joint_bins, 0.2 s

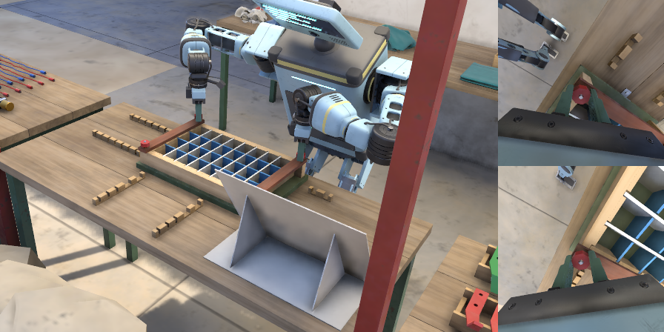R joints 77 95 -49 139 -88 87 -86, 312 -384 78, 0 1 -100, 75 67 1, 29. L joints 113 24 -84 133 89 -97 41, 313 61 77, 0 1 -100, 92 39 0, 29. Torso joints 389. Base. Camera 1723 786 960, -72 -47 -51, -58 82 5

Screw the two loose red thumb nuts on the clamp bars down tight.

125 129 126 127 126 124 206 0 126 129 126 127 126 131 48 0 131 128 128 128
